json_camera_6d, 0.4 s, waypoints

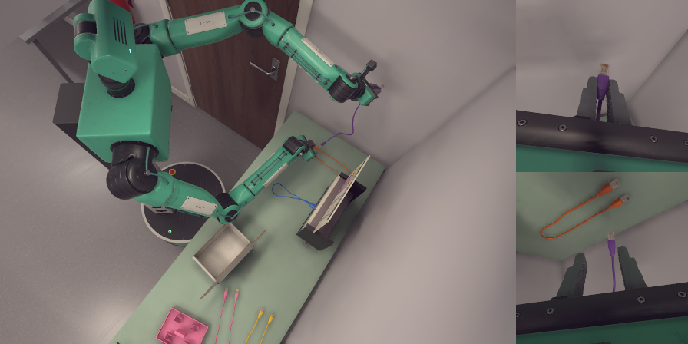R 255 -108 1368, 53 -3 85, -46 -85 25, 40. L 432 -302 1071, 76 -15 63, 42 85 -30, 13. Base. Camera 1396, 4 -36 -93
{"right": {"position": [0.255, -0.108, 1.368], "rotation": [-0.716, 0.523, 0.463, -0.460, -0.852, 0.252], "gripper": 0.040}, "left": {"position": [0.432, -0.302, 1.071], "rotation": [0.490, -0.496, -0.717, 0.422, 0.855, -0.302], "gripper": 0.013}, "base": [0.000, 0.000, 0.000]}

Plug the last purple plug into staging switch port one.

{"right": {"position": [0.299, -0.134, 1.406], "rotation": [-0.818, 0.538, 0.202, -0.525, -0.843, 0.119], "gripper": 0.040}, "left": {"position": [0.431, -0.302, 1.071], "rotation": [0.490, -0.496, -0.717, 0.422, 0.855, -0.302], "gripper": 0.000}, "base": [0.000, 0.000, 0.000]}
